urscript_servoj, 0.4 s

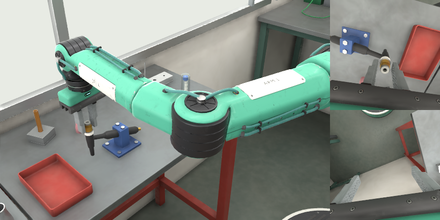R joints 113 16 -91 84 -69 97 -110, 578 2 310, 0 0 -100, 0 100 0, 110. L joints 43 89 -38 78 89 -94 4, 454 747 133, 0 -1 -100, -28 96 -1, 29. Torso joints 576. Camera -323 984 698, 71 -44 -55, -54 -84 -2
servoj([1.9677, 0.2723, -1.5868, 1.4712, -1.1984, 1.6961, -1.9217]) # right
rq_move(0) # right
servoj([0.7445, 1.5614, -0.6593, 1.3587, 1.5506, -1.6453, 0.0730]) # left
rq_move(188) # left
set_torso([0.576])

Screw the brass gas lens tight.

servoj([0.7346, 1.5531, -0.6408, 1.3506, 1.5432, -1.6589, 0.9648]) # left
